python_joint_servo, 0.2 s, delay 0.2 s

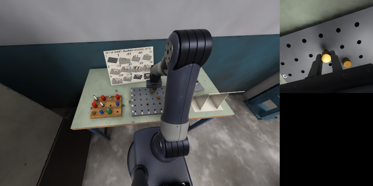R joints -1 35 101 0 45 1, 459 5 69, 0 0 -100, 0 -100 0, 24. Torso joints 530. Base. Head -5 55. Camera 13 147 695, 57 -5 -82, -8 -100 0
arm.servo_j([-0.013, 0.603, 1.755, -0.006, 0.780, 0.018])
arm.gripper.move(0.024)
torso.move(0.530)
base.move(0.000, 0.000, 0.000)
head.move(-0.084, 0.960)

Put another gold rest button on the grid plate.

arm.servo_j([-0.015, 0.605, 1.759, -0.007, 0.774, 0.020])
arm.gripper.move(0.000)
base.move(0.000, 0.000, -0.001)
